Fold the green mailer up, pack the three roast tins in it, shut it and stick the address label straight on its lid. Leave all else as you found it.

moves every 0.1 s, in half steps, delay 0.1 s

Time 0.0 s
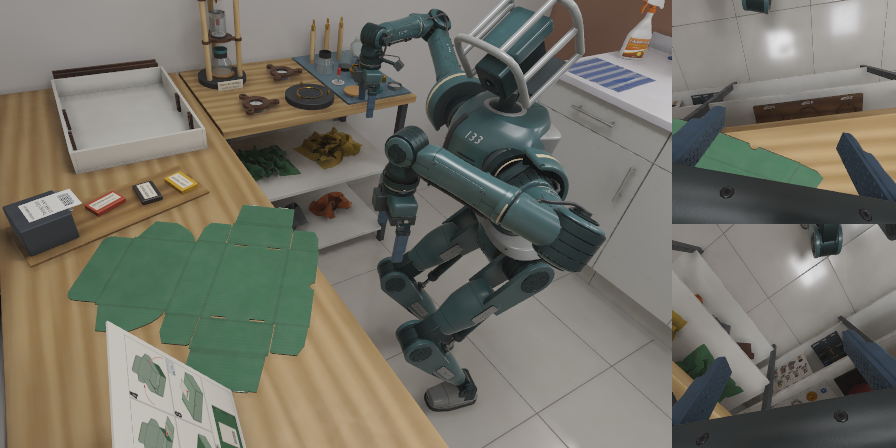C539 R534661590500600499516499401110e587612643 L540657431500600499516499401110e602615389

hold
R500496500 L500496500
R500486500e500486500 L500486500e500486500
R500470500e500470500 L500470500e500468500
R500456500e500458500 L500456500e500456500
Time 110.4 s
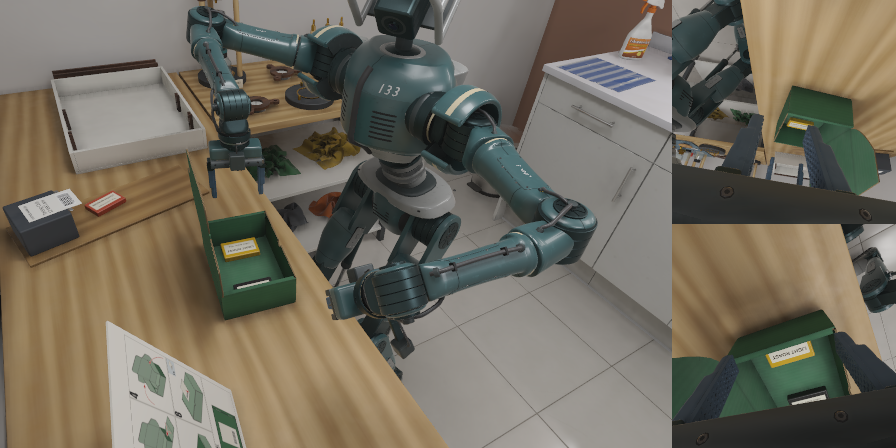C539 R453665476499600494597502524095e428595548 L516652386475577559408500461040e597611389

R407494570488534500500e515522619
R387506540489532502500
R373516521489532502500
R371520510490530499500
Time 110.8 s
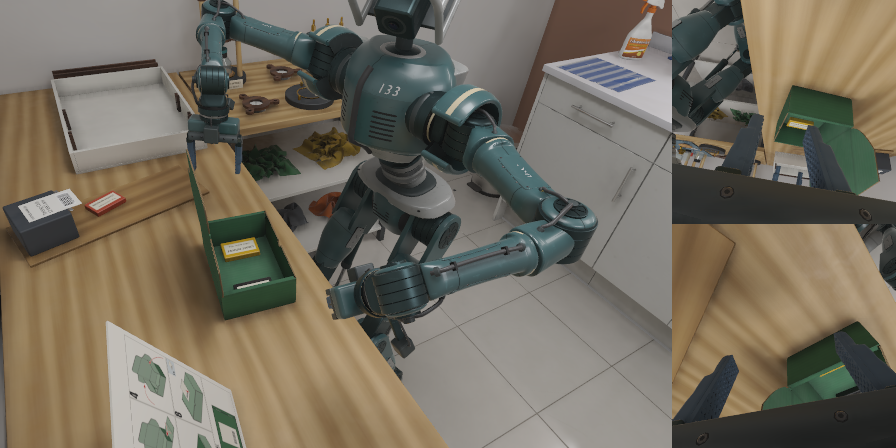C539 R432663492495599485600504497095e431601575 L516652386475577559408500461040e597611389

R371520510488530500500
R368520509488532503500
R368520509488532503500e498510497
R368518509489532502500e494506483
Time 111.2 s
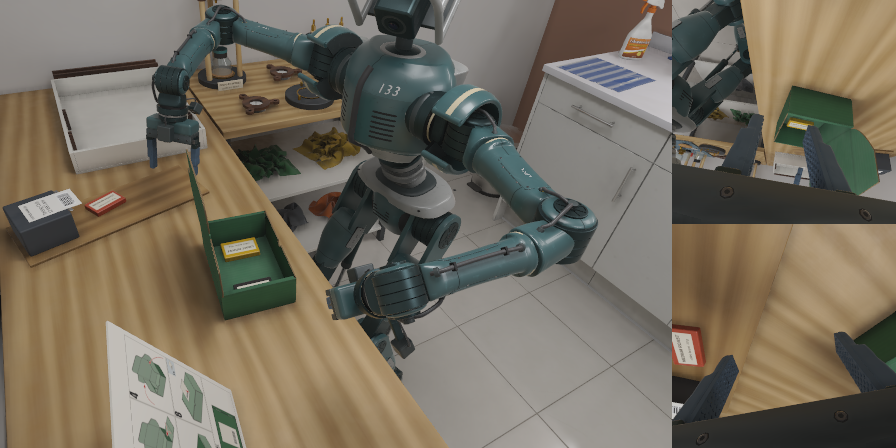C539 R404668494491597478597503474095e431604577 L516652386475577559408500461040e597611389

R370518508489532502500e491510475
R368518509488532503500e488514467
R378518507488528503500
R411514506491522501500
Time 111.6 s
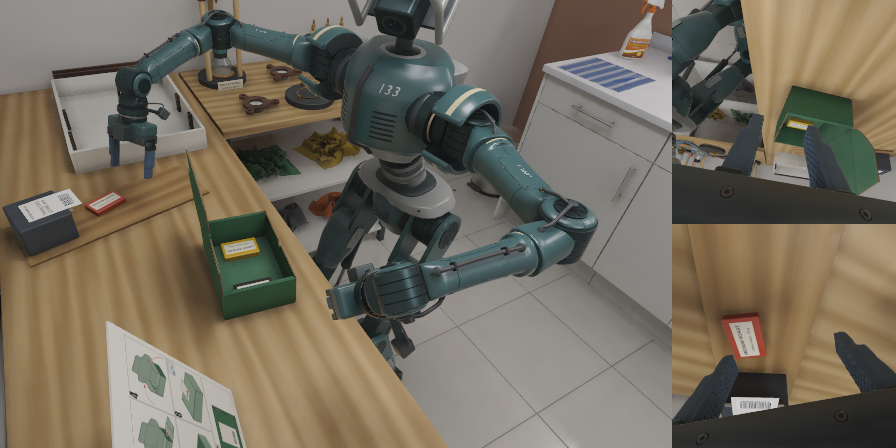C539 R381671497486595474590501455095e429606573 L516652386475577559408500461040e597611389

R444508503494514502500
R476502499
R493500497
hold
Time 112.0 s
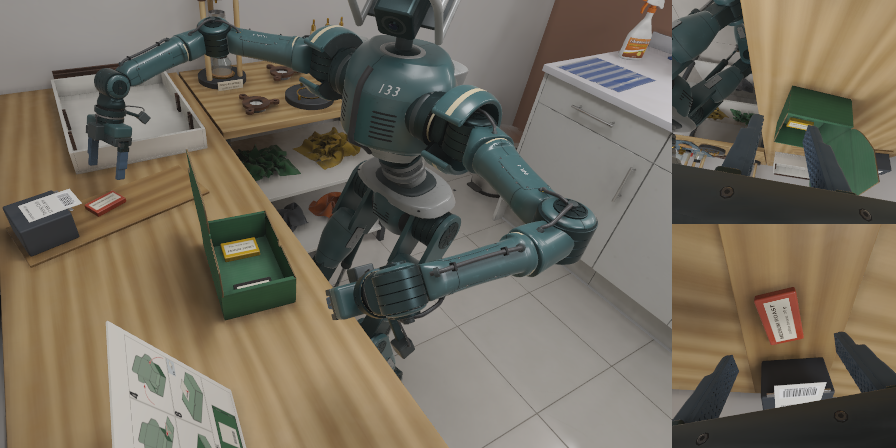C539 R367673498482594471584500446095e428609568 L516652386475577559408500461040e597611389

hold
hold
R487512484500500500485
R476530470
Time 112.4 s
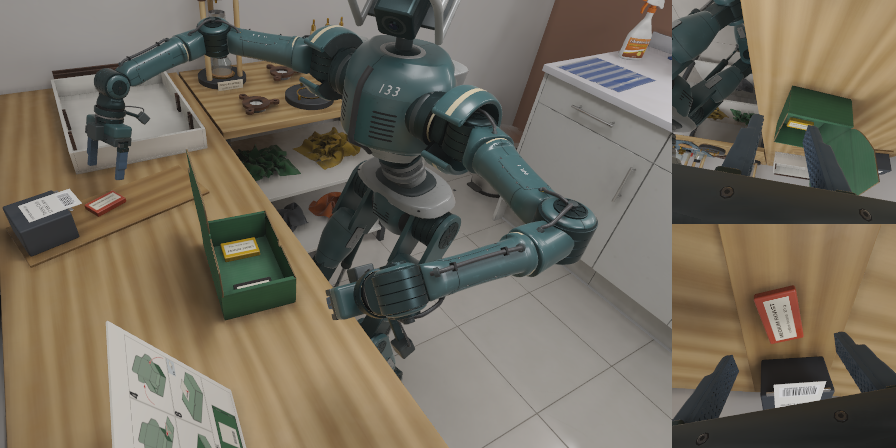C539 R367673498481594471584500446095e427609566 L516652386475577559408500461040e597611389

R481556474
R493576490
R500580500
R500570500e498528482
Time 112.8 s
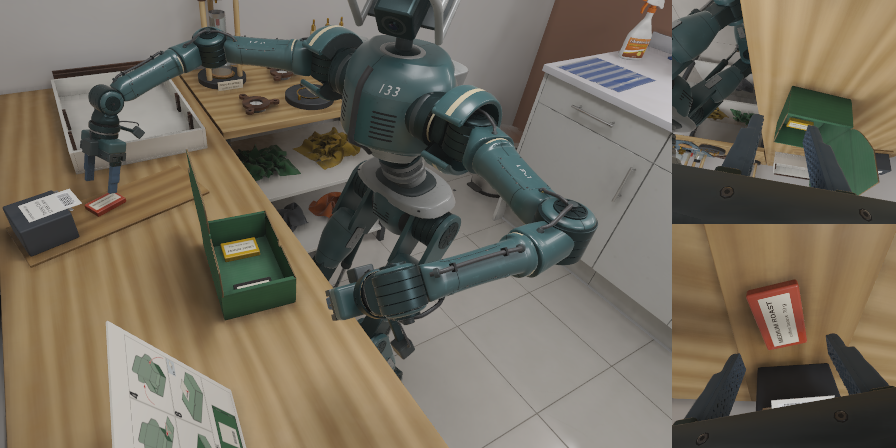C539 R364683493482594471584500446080e426614560 L516653386475577559408500461040e597611389

R500550500
R500530500
R501514502
R500504500
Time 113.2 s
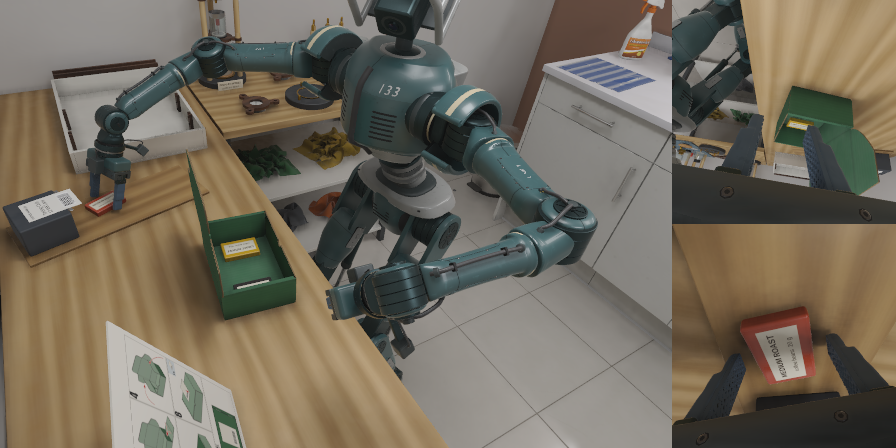C539 R364695493481594471584500446080e426619557 L516652386475577559408500461040e597611389

hold
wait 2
R500500500500500500471
hold
hold
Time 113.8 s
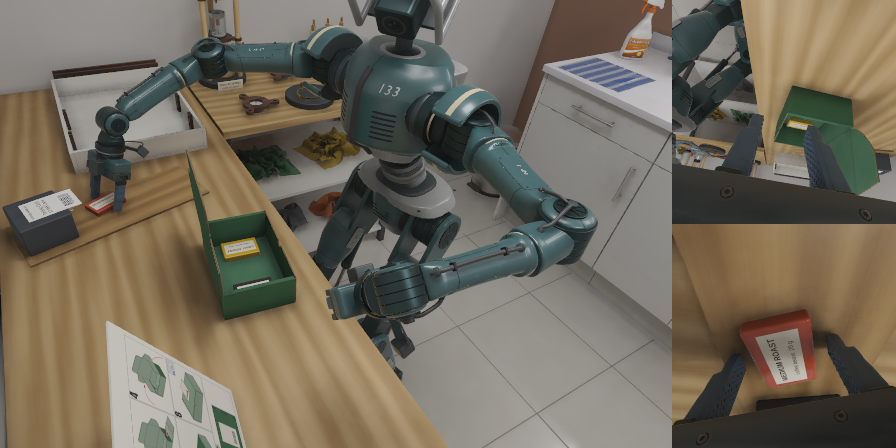C539 R364695493481594471584500446074e426619557 L516652386475577559408500461040e597611389

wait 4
R500500500500500500496
hold
hold
R500496500
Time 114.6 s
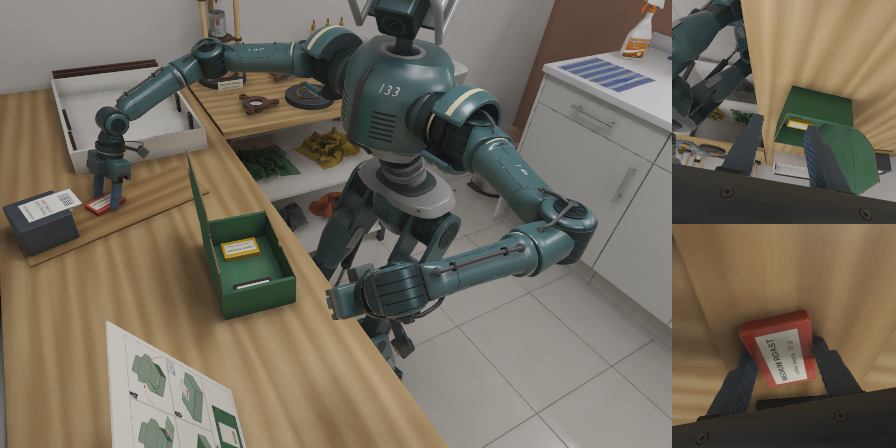C539 R364695493481594471584500446055e426619557 L516652386475577559408500461040e597611389

R500476500
R500448500
R500416500
R500398500e501452513
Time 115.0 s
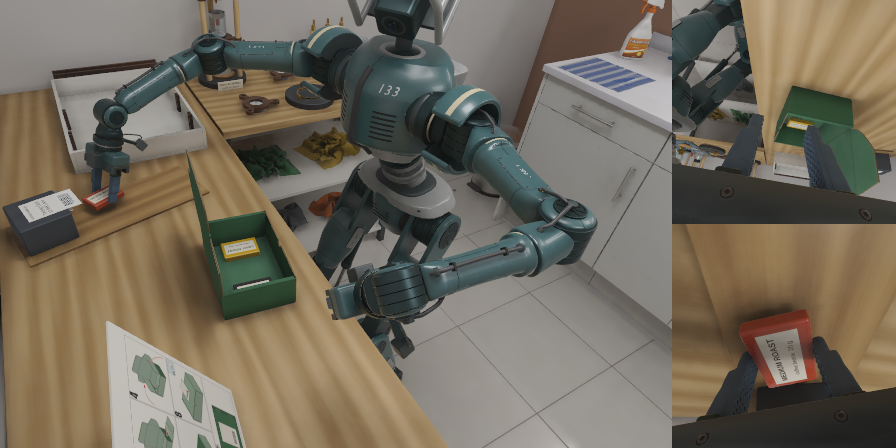C539 R364688493481594471584500446055e426617559 L516652386475577559408500461040e597611389

R498388501e501450513
R500396500e504454509
R500436500
hold
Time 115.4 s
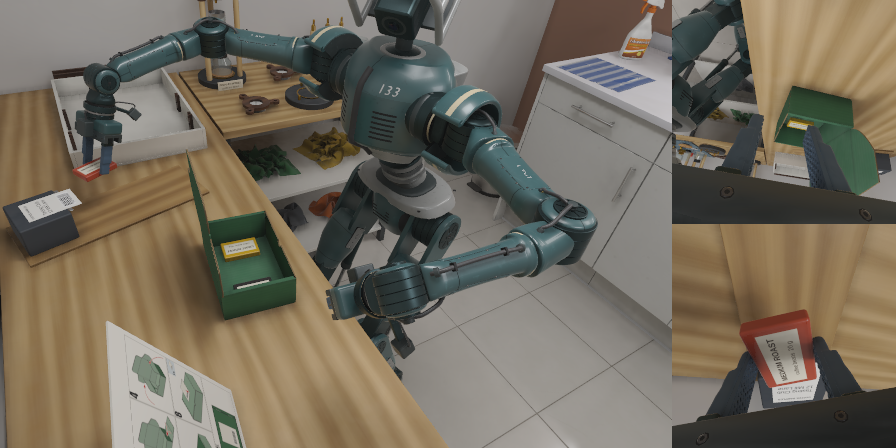C539 R364666493481594471584500446055e427607562 L516653386475577559408500461040e597611389

hold
hold
R500500500
hold
R527498504502502496500
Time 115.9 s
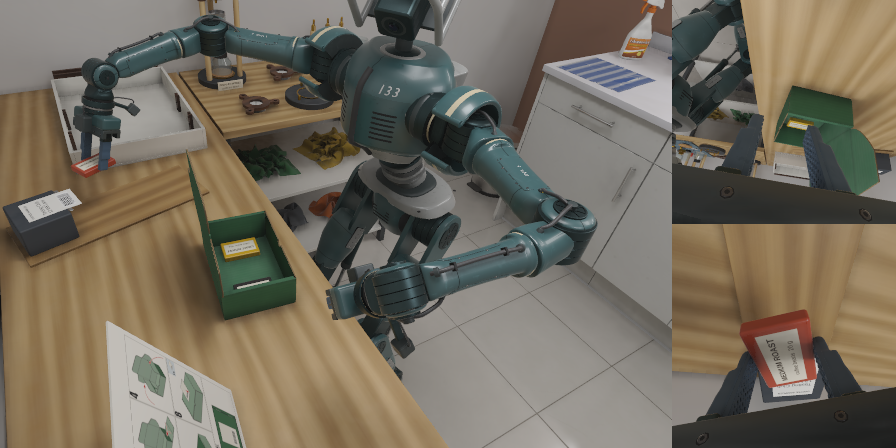C539 R364665493482594471584500446055e427606562 L516652386475577559408500461040e597611389

R573496510506506491500
R610492515507508488500
R622492516508508487500
R622492516510508489500
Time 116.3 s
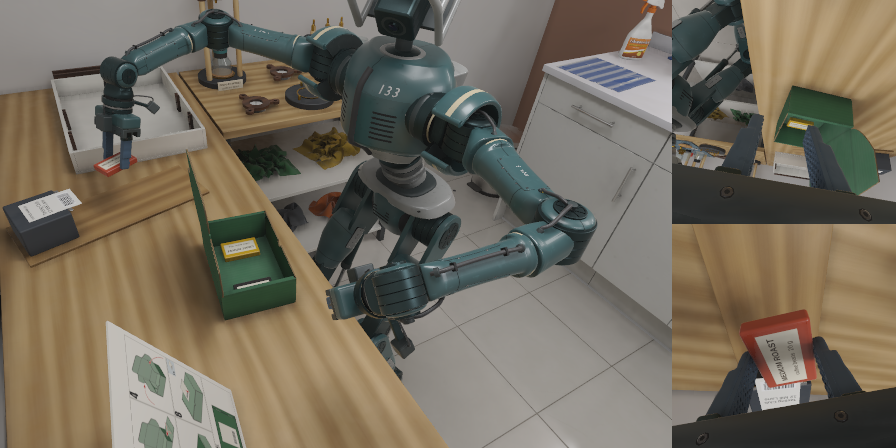C539 R383664496487596476581497442055e430603573 L516652386475577559408500461040e597611389

R621494514509508492500e514486541
R622492516508510495500e514488536
R622492516509508496500e512490530
R620494515509508499500e510494522
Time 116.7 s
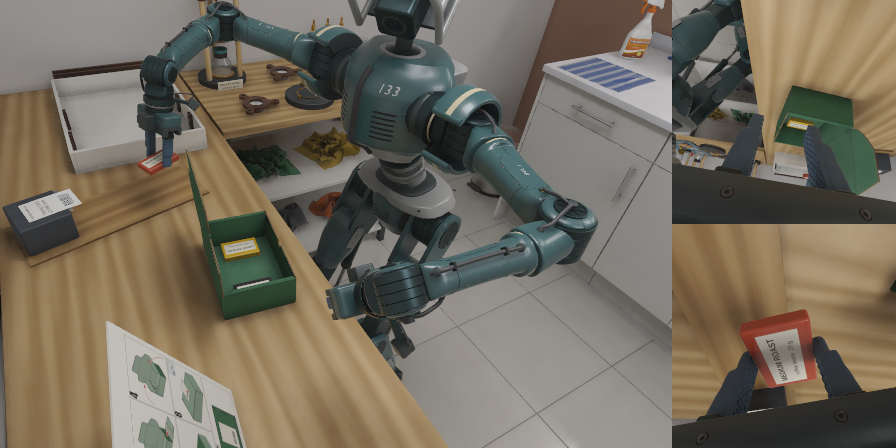C539 R405663498489598482577497437055e432602579 L516652386475577559408500461040e597611389

R617494515507506500500e508494516
R613496498506506501500e499486491
R603500471504506502500
R590502440503506505500
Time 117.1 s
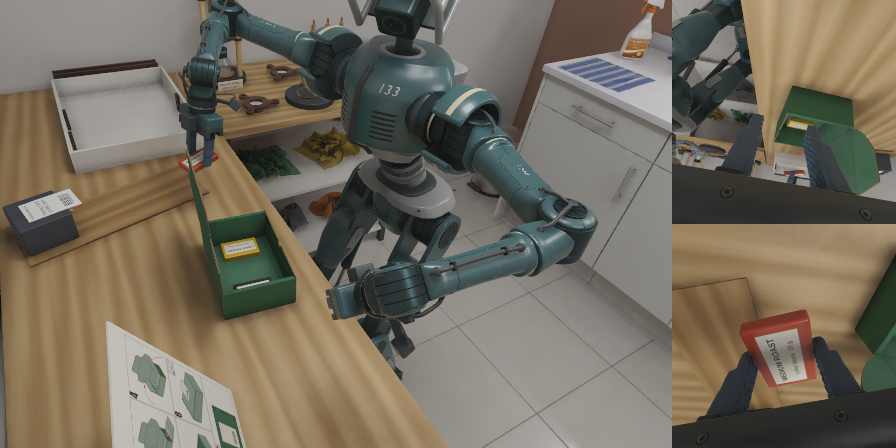C539 R431662497486598487574501433055e432599579 L516652386475577559408500461040e597611389

R574506416502508503500
R565508405500512504500
R561510403498514504500e494476366
R562508400494518506500
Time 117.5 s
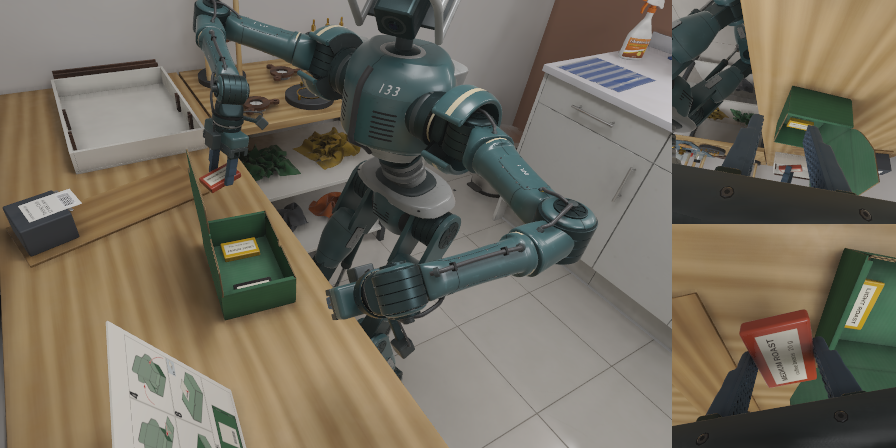C539 R446663479482598489568505427055e428594553 L516652386475577559408500461040e597611389

R561510399493522507500
R554516396492526505500
R542522392490530507500e533508378
R531534394488532508500e542514385
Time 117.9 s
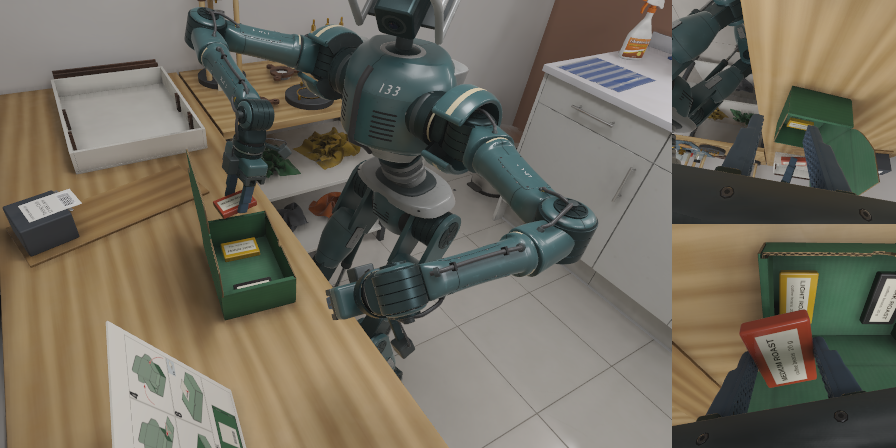C539 R457666457475596488554504416055e433593525 L516653386475577559408500461040e597611389

R526546397488532508500
R517566420489524505500
R508592457494512502500
R500602486e510556472
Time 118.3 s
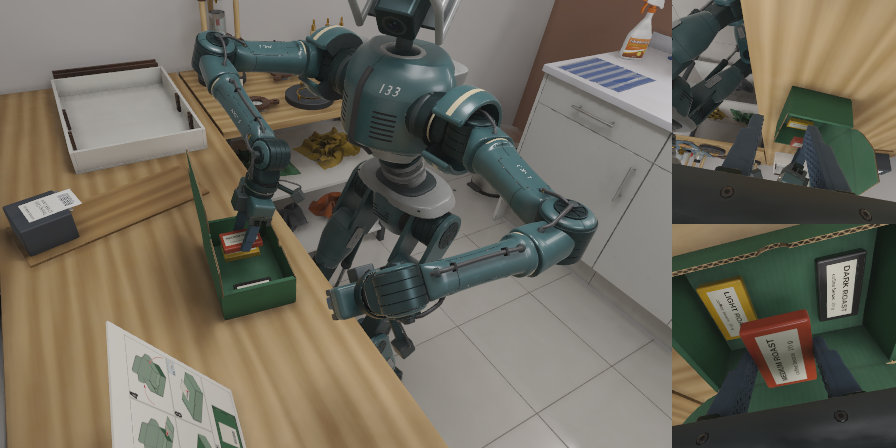C539 R461680440469594487539500408055e441602507 L516652386475577559408500461040e597611389

R497590499498500501500
R498568501
R501546502
R498524501
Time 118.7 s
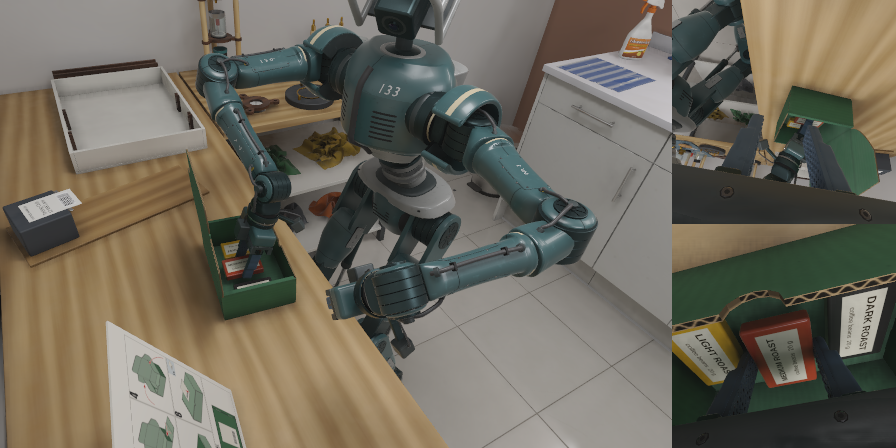C539 R461695440468594487539500408055e442611504 L516652386475577559408500461040e597611389

R498508501
hold
hold
R500502500502502499511
hold
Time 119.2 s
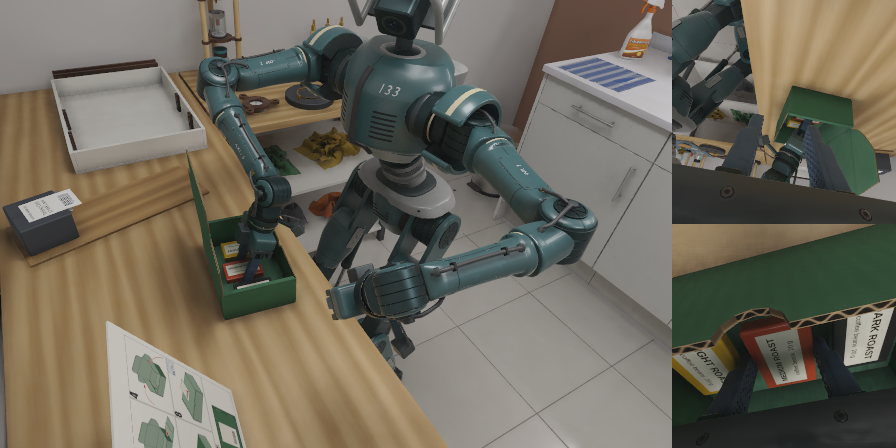C539 R461696440468594486539500408055e442611504 L516652386475577559408500461040e597611389

R500502500500500500500
hold
R498490501
R498472501
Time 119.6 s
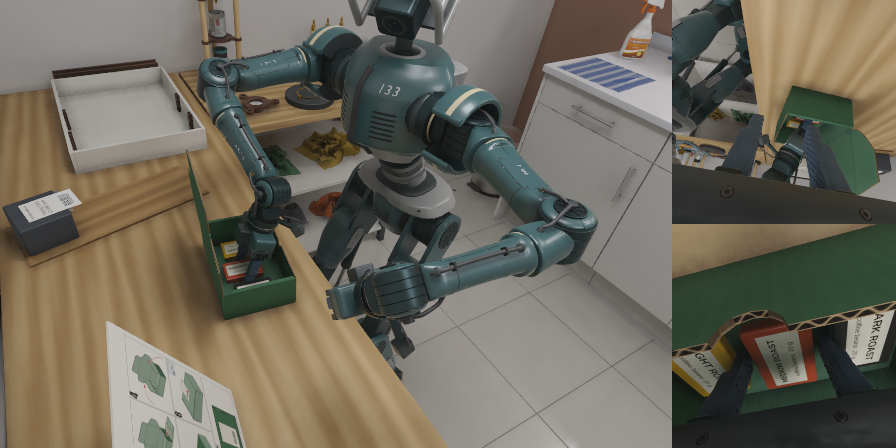C539 R461696440468594487538500408065e442611504 L516652386475577559408500461040e597611389

R500444500
R500414500e496446512
R507396503e496434517
R520392509e501438513
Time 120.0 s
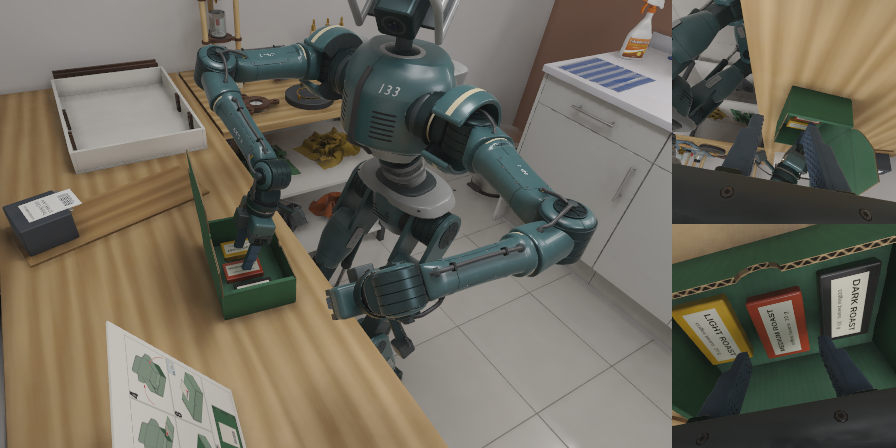C539 R461683440468594487538500408066e441605506 L516652386475577559408500461040e597611389

R524416518505488497500e495452522
R514450525511466491500
R504472528512448485500
R501478531511442483500
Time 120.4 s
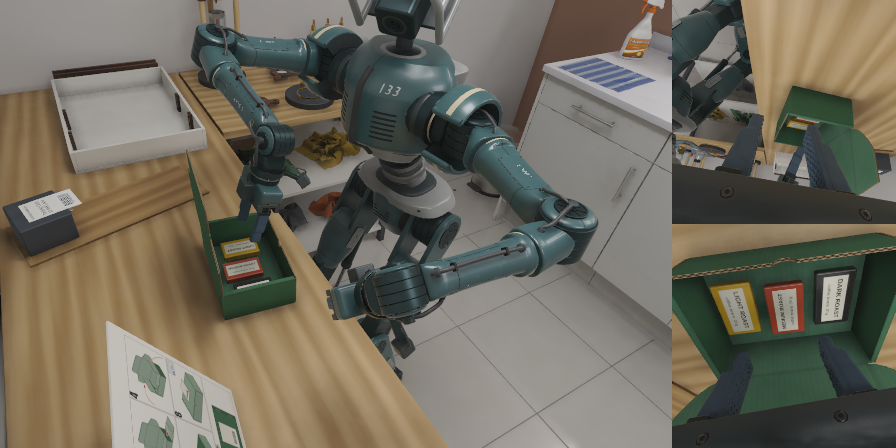C539 R465667445477596486557502418066e438595514 L516652386475577559408500461040e597611389

R499478532508440483500
R501478531505440485500
R502478532500440486500e476504558
R500478533497440485500e479506559
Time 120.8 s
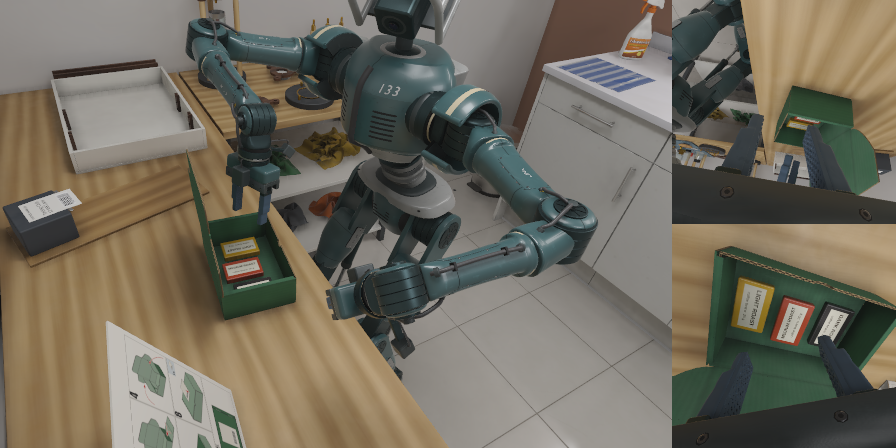C539 R465663451492598484583497444066e433596523 L516652386475577559408500461040e597611389

R500476533496440486500
R500478533491440487500
R500476533487440487500
R497476535482442488500
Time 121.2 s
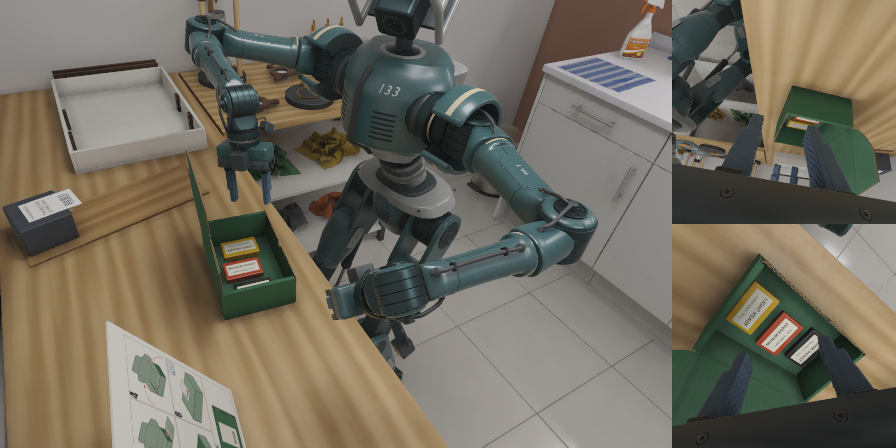C539 R465657459513597479598485490066e428600539 L516652386475577559408500461040e597611389

R492476536479444490500
R491476537475444490500
R488474536470446494500e498524578
R488472536465450494500e503520582
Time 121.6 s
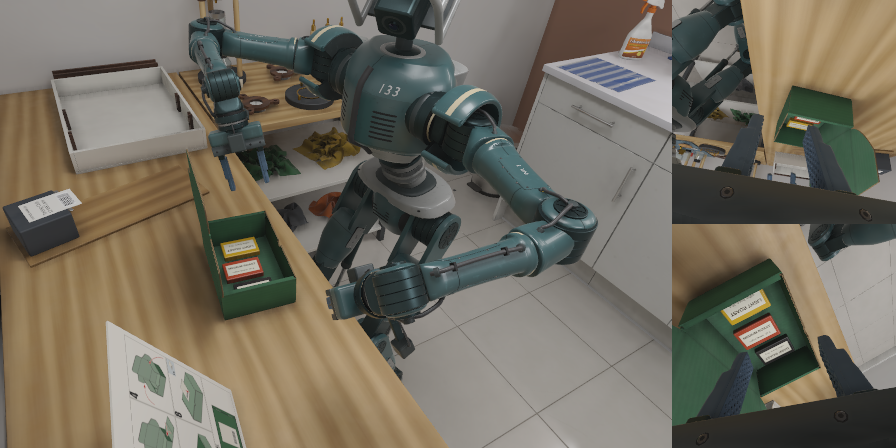C539 R463652466529591470593481532066e426605555 L516652386475577559408500461040e597611389

R486472538462452496500
R486472538457454499500
R490478533461462502500
R492484524471474502500
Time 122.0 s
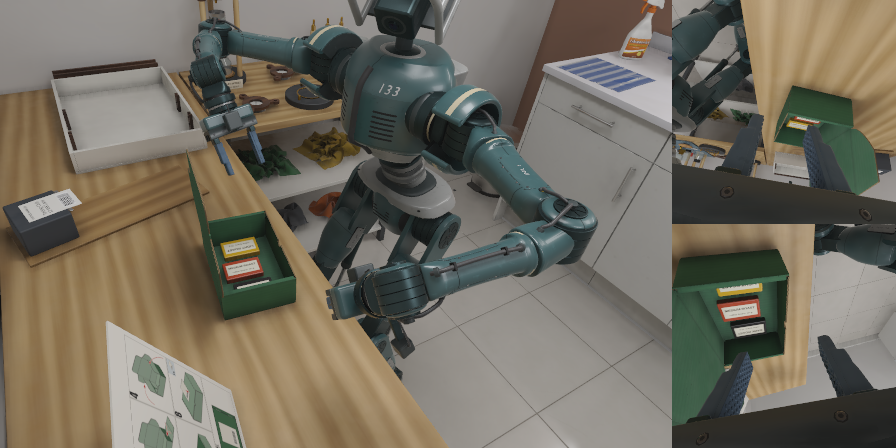C539 R460647474542580457577494563066e429611572 L516652386475577559408500461040e597611389

R495490515482486502500
hold
R500500500498498501500
hold
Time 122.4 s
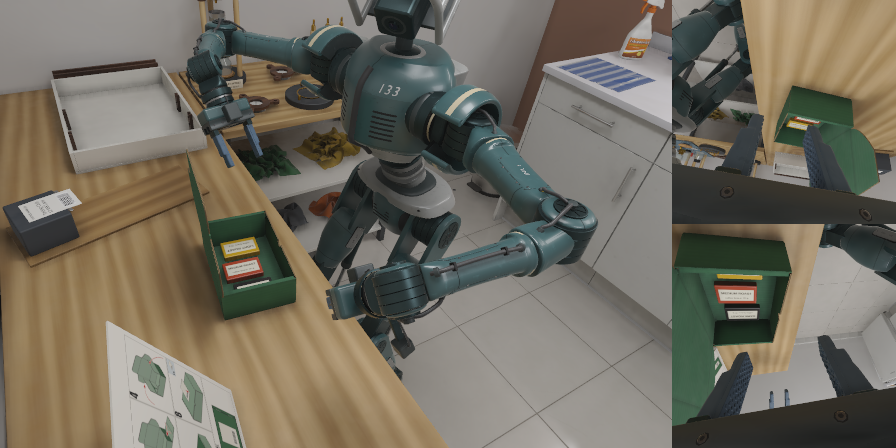C539 R460645476544577453573500568066e430612576 L516652386475577559408500461040e597611389

R500500500
B499502498
B498506491
B496513480
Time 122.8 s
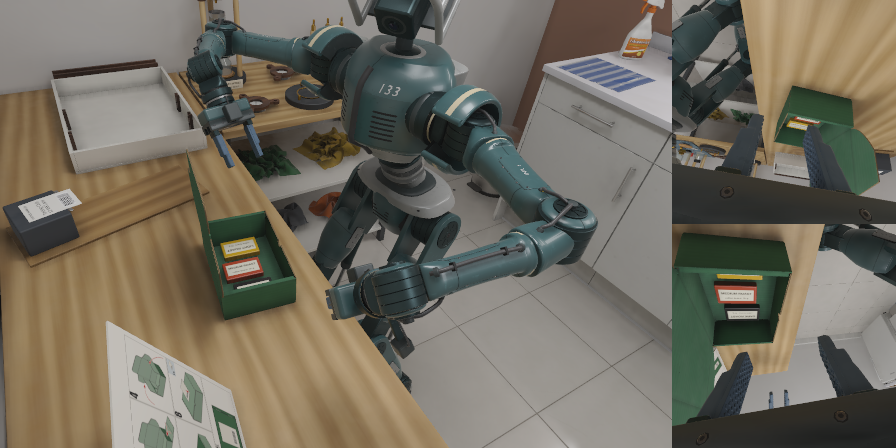C539 R460645476543577453574500568066e431612577 L515652386475577559408500461040e597611388

B494520470
B491527461
B490532455
B489535450
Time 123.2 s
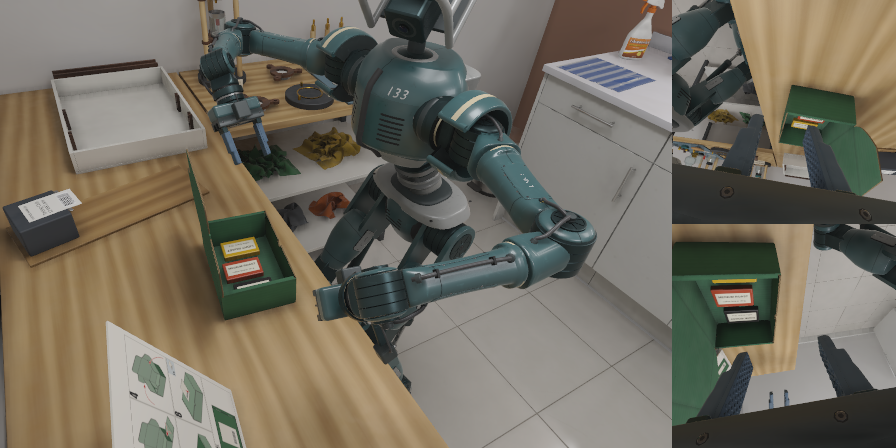C539 R464645479539577449579500561066e442612581 L511652384481577561405500470040e594611381

B489536447
B490535448
B490534450
B491531455
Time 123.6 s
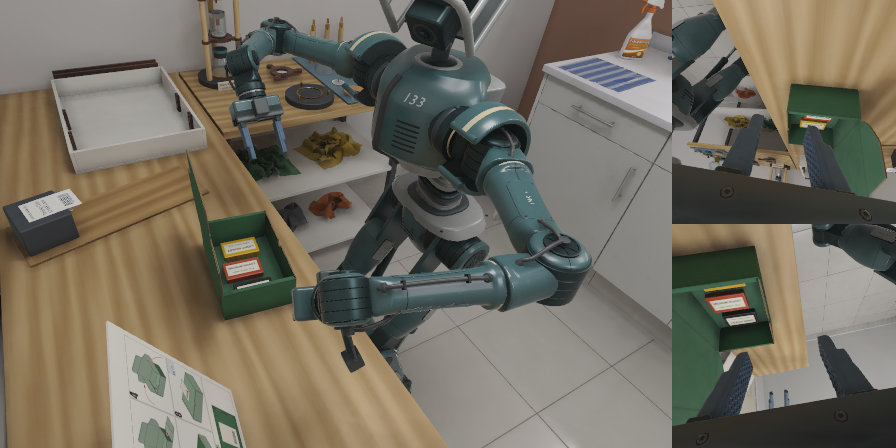C539 R474645484530577443588500547066e471612589 L504652383491577564401500486040e583611364

B492526462
B493520470
B495514480
B498507490
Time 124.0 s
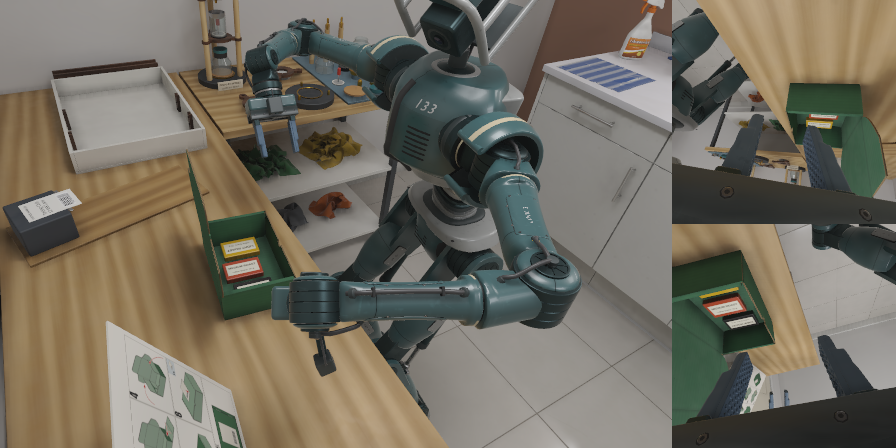C539 R479645486524577441592500538066e486612590 L500652382497577564400500495040e577611357

hold
hold
hold
hold
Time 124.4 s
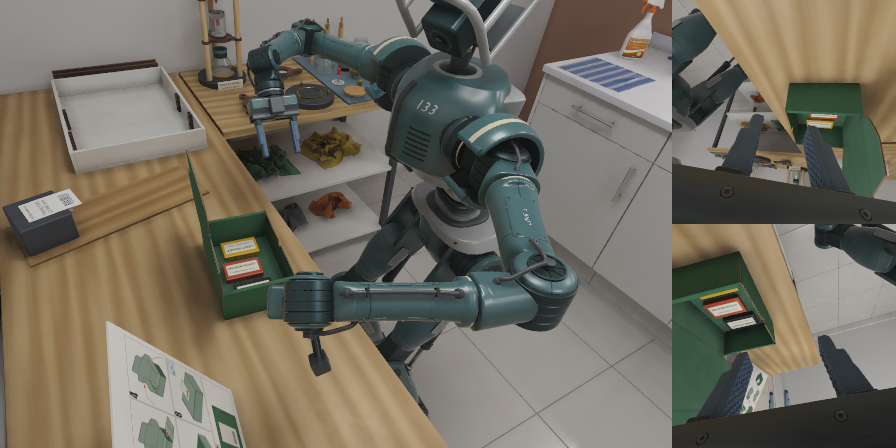C539 R479645486524577441593500538066e487612590 L500652382497577564400500496040e577611356

hold
hold
R452500500500500500475 L469482532500478500500
R403500501 L435466561500458500500
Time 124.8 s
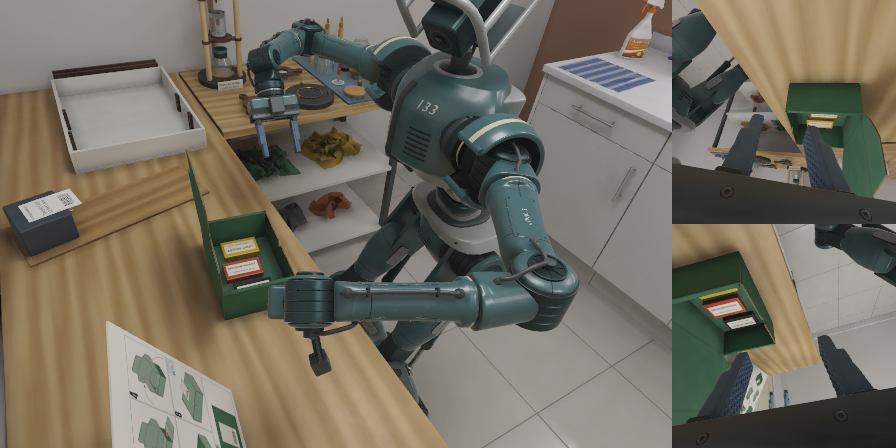C539 R476645486524577441593500538061e486612590 L498651384494577564400500490040e577611356

R380500502 L410458563500454500500
R380500502e470500457 L400462544500460500500
R381496493e465494446 L397468510501474502500
R382492484 L399476480501486502500
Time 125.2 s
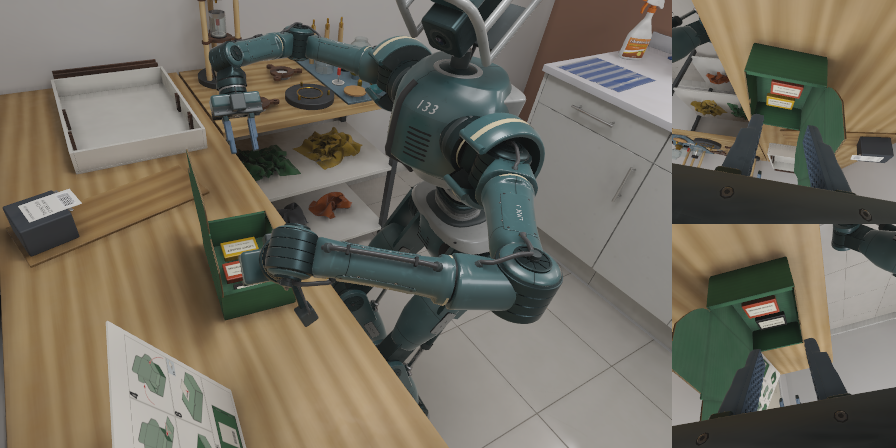C539 R451645486525577441592500538041e480613580 L478643393477577559407500464040e567608358

R386488471500500500500 L421484470e427490523
R393484464 L450492478e445492519
R416484466 L475496487500500500500e472494511
R446488475
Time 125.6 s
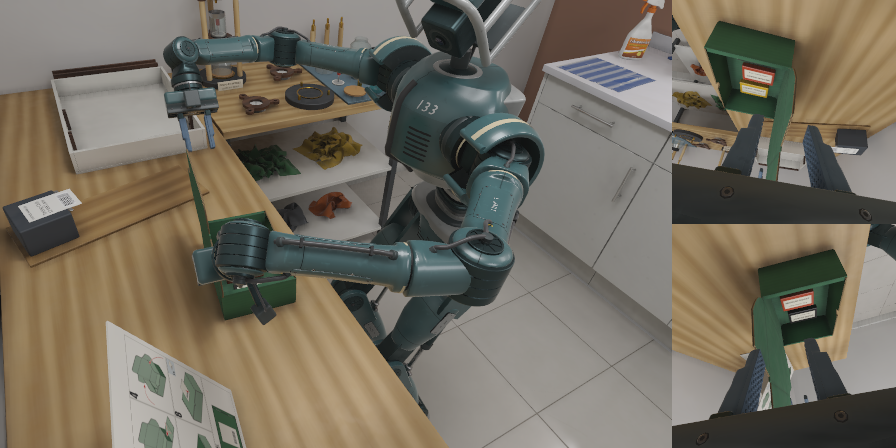C539 R430642480526576441592499539041e472611562 L466641389475577559408500462040e555606362

R472496487
R491498497
hold
hold
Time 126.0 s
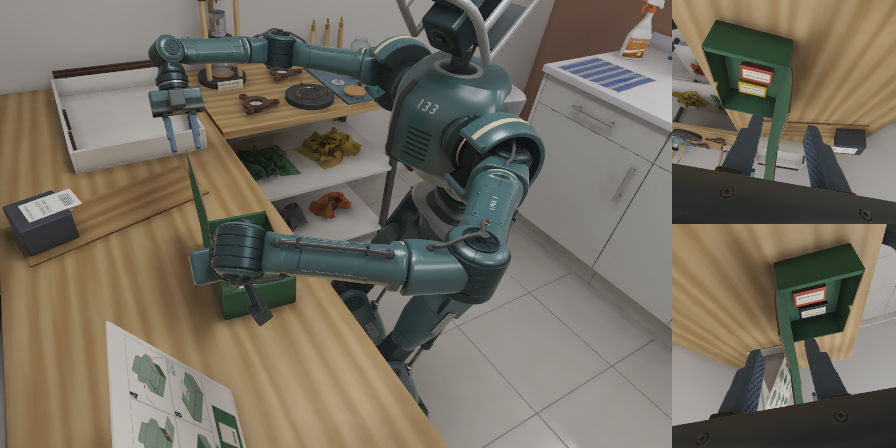C539 R427641479525577441592500538041e471610558 L466641389475577559408500462040e555606362

hold
R505518485500500500490 L493518514500500500490
R512538471 L488538529
R517550460 L483550537
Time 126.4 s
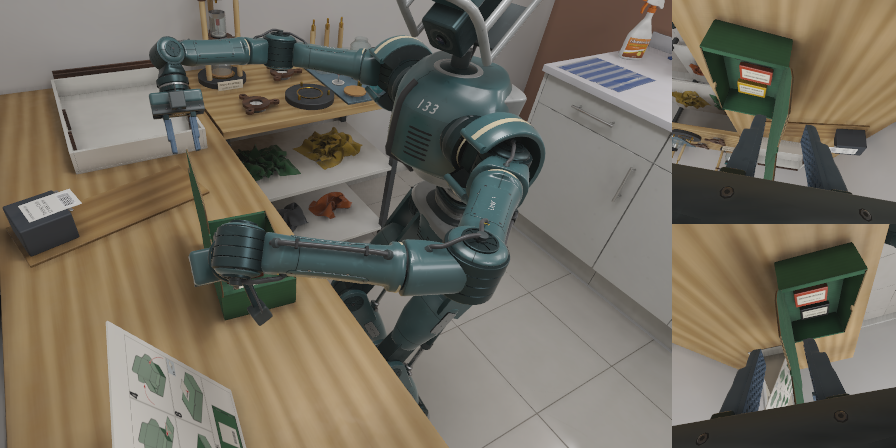C539 R428645476525577441592500538031e471612557 L465645392475577559408500462030e554608362

R517546463 L484546534
R513536472 L488534529
R507524481 L493524519
R503512491 L497512509
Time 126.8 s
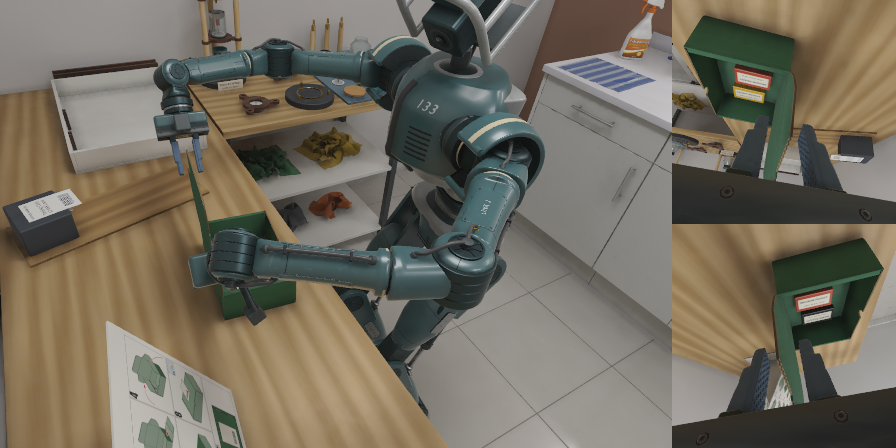C539 R430652470525577441592500538031e471616555 L462652397475577559408500462030e552611363

hold
hold
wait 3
R498498501
hold
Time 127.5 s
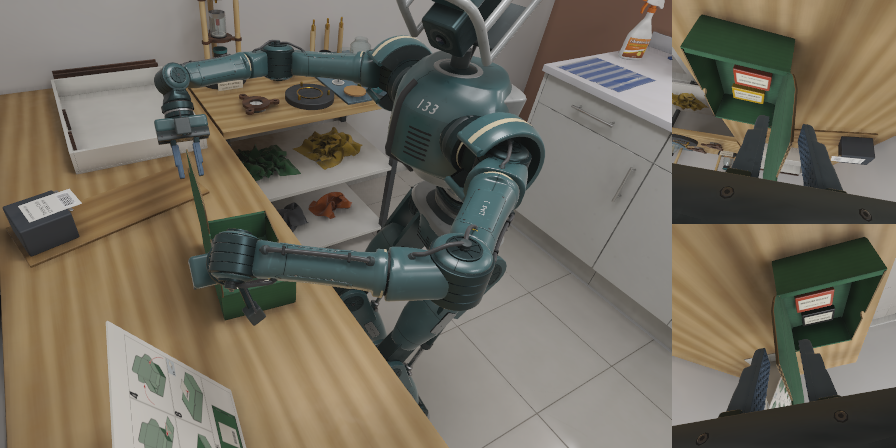C539 R431653470525577441592500538031e471616554 L462653398475577559408500462030e552611363

hold
hold
R500500500500500500470 L500500500500500500470
hold
hold
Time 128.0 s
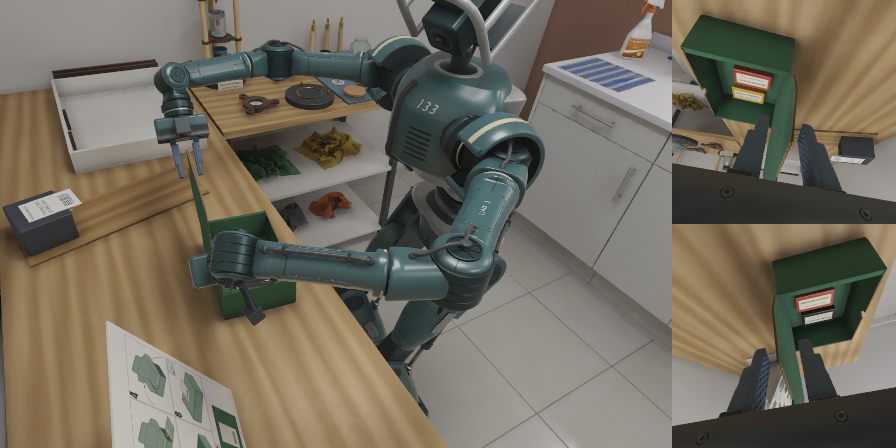C539 R430653470525577441592500538026e471616554 L462653398475577559408500462025e552611363

hold
hold
hold
hold
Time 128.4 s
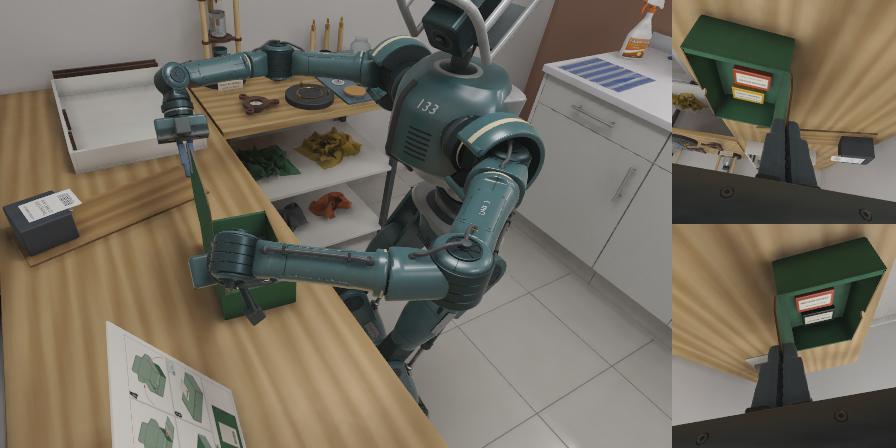C539 R430653470525577441592500538002e471616554 L462653398475577559408500461002e552611363

hold
R502500499500506500500 L502500503500494500500
R507502500498518501500e507496533 L506500506499484503500e525490491
R517502501498532501500 L511500510499470503500
R524502501498546501500 L516500514499454503500
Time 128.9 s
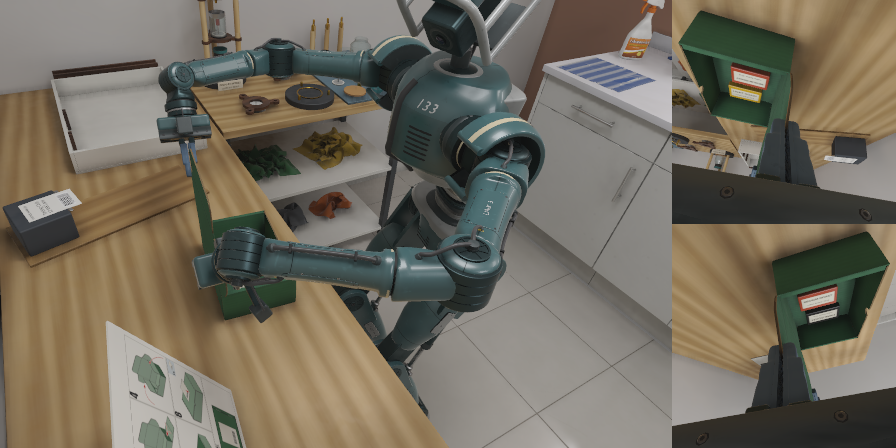C539 R432653470516577438596501527002e472615561 L463653399468577556413499451002e557610361

R529502500498554501500 L519500519499446503500
R530502502498558501500e521478562 L522500519500442504500
R531504499497558502500e519470547 L520502523500442504500e548478490
R531504497497556502500 L516502525500442504500
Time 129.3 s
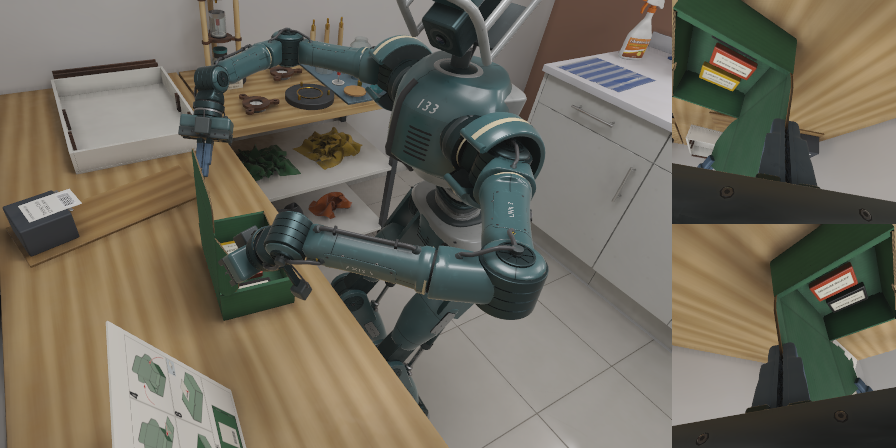C539 R437653471488575435599504486002e477612574 L468653402446575538439497420002e569607358

R529506493496554500500 L513502527500446504500
R528506491496552500500 L512502526502448506500
R527506490496554500500 L510504527502446506500
R527508490494554502500 L509504528503446508500
